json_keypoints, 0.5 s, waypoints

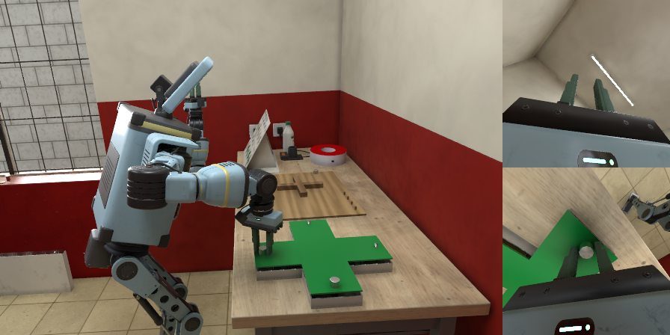R 215 -546 65, -1 0 -100, -53 84 0, 32. L 345 346 478, 7 4 100, -87 -49 8, 30. Base. Camera -221 -1382 635, 42 85 -32, 89 -45 -5
{"right": {"points": [216.1, -545.1, 185.2, 228.8, -567.5, 65.1, 201.2, -523.8, 65.2]}, "left": {"points": [336.5, 341.3, 358.7, 323.4, 333.5, 480.3, 366.8, 358.2, 476.2]}, "base": [0.0, 0.0, 0.000]}

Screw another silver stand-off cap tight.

{"right": {"points": [215.1, -544.6, 185.2, 241.0, -544.3, 65.1, 188.7, -547.2, 65.2]}, "left": {"points": [336.3, 341.0, 359.0, 323.2, 333.1, 480.6, 366.6, 357.9, 476.6]}, "base": [-0.1, -0.2, 0.000]}
